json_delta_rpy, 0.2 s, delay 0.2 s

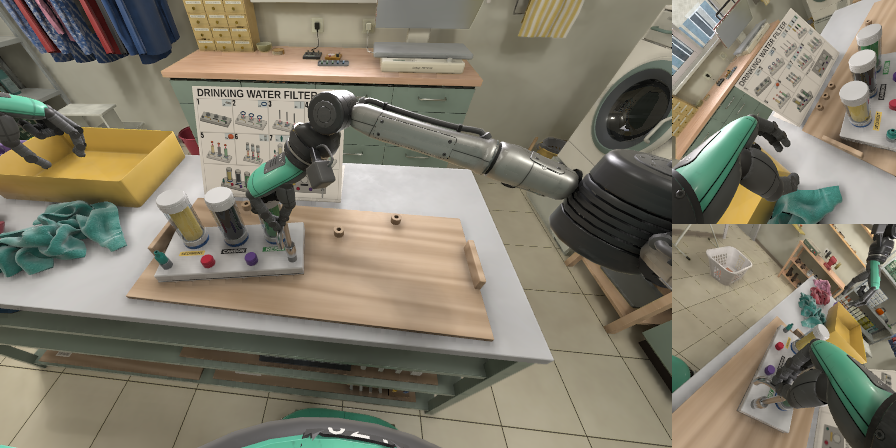R 402 156 1053, 2 1 -100, -16 99 1, 0, tips 14 42 124, 24 49 125, 6 52 125, -10 41 62, -21 40 56. L 467 605 1117, 0 0 -100, -86 50 0, 40, tips 15 -19 124, 23 -74 125, 7 -74 125, -10 -40 66, -22 -39 60. Base. Head 7 45. Camera 95 8 1393, 67 9 -73, 12 -99 -1

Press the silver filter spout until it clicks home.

{"right": {"position": {"x": 4.0, "y": -29.9, "z": 23.3}, "rotation": {"roll": 0.4, "pitch": -0.1, "yaw": -5.3}, "grip": 0.34, "thumb": {"thumb_x": -0.7, "thumb_y": -26.6, "thumb_z": 2.4}, "index": {"index_x": 2.6, "index_y": 26.1, "index_z": 2.2}, "middle": {"middle_x": 0.6, "middle_y": 21.4, "middle_z": 1.2}, "ring": {"ring_x": 0.0, "ring_y": 0.0, "ring_z": 1.0}, "little": {"little_x": -0.2, "little_y": 0.0, "little_z": 1.1}}, "base": {"forward": 0.4, "left": 0.1, "turn_left": 0.0}}
